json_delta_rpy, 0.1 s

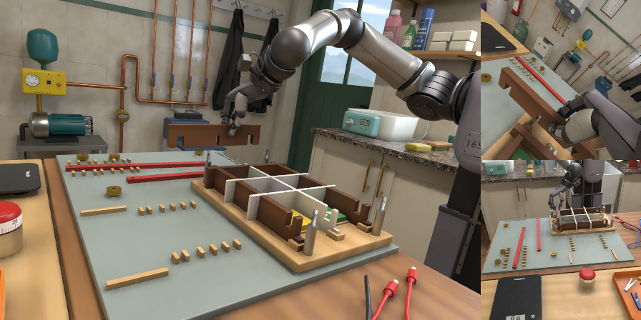R 568 -297 148, 20 0 -98, 0 -100 1, 11, tips 12 30 104, 16 50 105, 4 57 106, -10 49 102. Base. Camera 917 269 261, -54 -80 -25, -84 53 12

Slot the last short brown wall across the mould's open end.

{"arm": {"position": {"x": -7.0, "y": 22.2, "z": 0.4}, "rotation": {"roll": 0.1, "pitch": -0.2, "yaw": 0.0}, "grip": 0.00}}
